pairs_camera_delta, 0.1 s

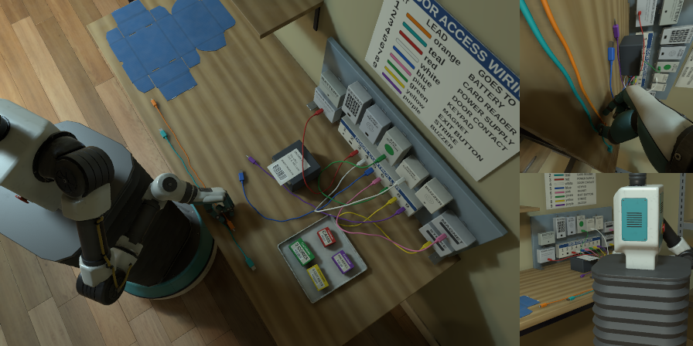R -108 136 1243, 42 80 43, 84 -52 15, 9, tips 15 30 124, 15 64 126, 6 44 74, -10 40 66, -22 39 60. Base. Camera 1216, -5 -36 -93

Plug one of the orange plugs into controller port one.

position x=+4 y=+9 z=-3 grip=+1 thumb thumb_x=+0 thumb_y=+0 thumb_z=+0 index index_x=+0 index_y=+0 index_z=+0 middle middle_x=+0 middle_y=+0 middle_z=+0 ring ring_x=+0 ring_y=+0 ring_z=-1 little little_x=+0 little_y=+0 little_z=+0 | base forward=+0 left=+0 turn_left=+0.0
